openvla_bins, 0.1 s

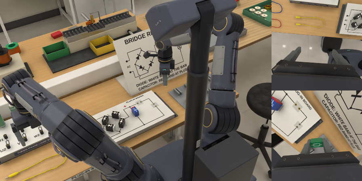R 146 -51 1429, 8 75 65, 11 -66 75, 39. L -322 148 979, 8 76 65, 87 -37 33, 110. Base. Camera 1015, -8 -75 -65

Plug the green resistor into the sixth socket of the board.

110 134 123 130 146 144 68 128 128 128 128 128 128 255 128 128 128
